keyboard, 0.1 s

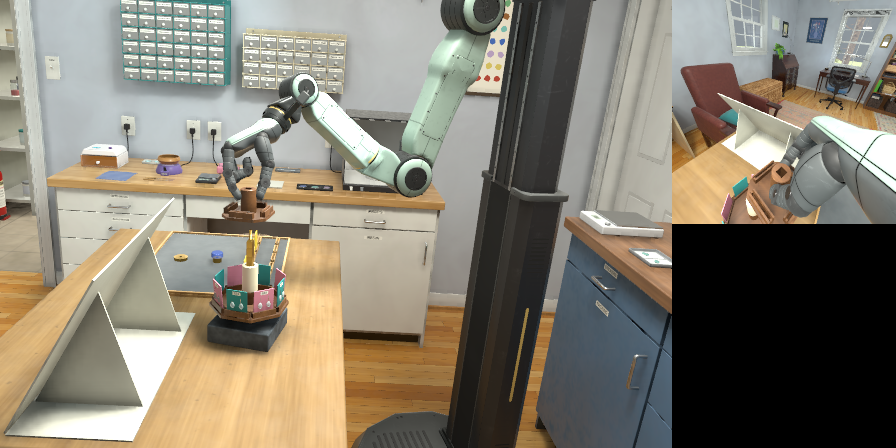R -160 310 1125, 13 88 -46, -97 1 -24, 14, tips 19 33 148, 21 76 150, 8 54 75, -14 51 67. Base. Camera 601, 2 31 95, 100 -6 0

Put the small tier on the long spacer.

> d4 s16 q1 x14
